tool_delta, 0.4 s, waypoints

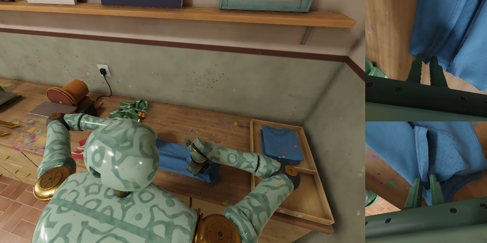R 69 697 421, 5 98 20, 70 -18 69, 16. L -213 704 598, 13 90 42, -26 44 -86, 16. Base. Camera 738, -1 68 73, 100 1 0

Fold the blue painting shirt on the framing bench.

R495486478509494504514 L498508472486500505514 B500500500
